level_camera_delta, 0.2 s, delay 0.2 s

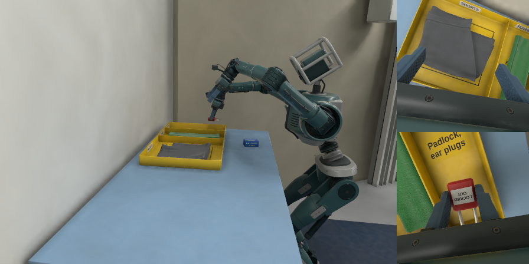R 100 447 2012, -30 95 7, 26 1 97, 37. L 63 252 1590, -62 78 -2, -2 1 100, 109. Base. Camera 555, 1 26 96, 100 -2 0

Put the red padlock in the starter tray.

R439507507500489501494 L500500500 B500500500
